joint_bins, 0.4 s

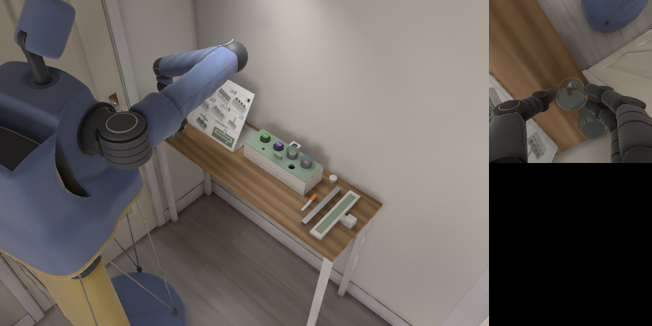R joints 89 6 -117 92 -62 -3 48, 689 116 42, 0 0 -100, -62 78 0, 50, tips 0 -36 177, 15 36 178, -15 36 178. Torso joints 825. Base. Camera -536 -935 1441, 61 32 -72, 47 -88 0

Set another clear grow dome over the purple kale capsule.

129 129 129 130 127 129 129 56 128 132 127 128 126 127 128 126 127 128 128 128 128
